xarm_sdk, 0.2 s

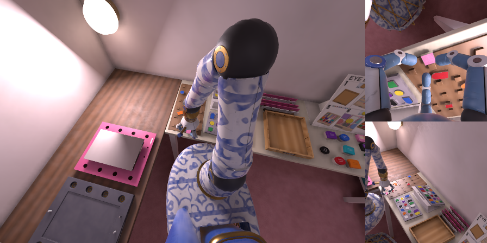R 325 79 31, 0 0 -100, 93 37 0, 36, tips 0 -26 133, 23 13 133, -22 13 132. Base. Camera 5 145 720, 49 -4 -87, -9 -100 0
arm.set_servo_cartesian([325.1, 78.9, 31.1, 179.9, 0.1, 111.5])
arm.set_gripper_position(218)
arm.move_thumb(0.0, -26.4, 132.6)
arm.move_index(22.7, 13.1, 132.5)
arm.move_middle(-22.4, 13.3, 132.2)
base.move(0.0, 0.0, 0.0)

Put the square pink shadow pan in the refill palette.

arm.set_servo_cartesian([327.9, 75.7, 30.9, 179.9, 0.1, 101.5])
arm.move_thumb(0.0, -26.3, 132.6)
arm.move_index(23.3, 12.8, 132.4)
arm.move_middle(-21.9, 12.9, 132.1)
base.move(0.1, 0.0, 0.0)
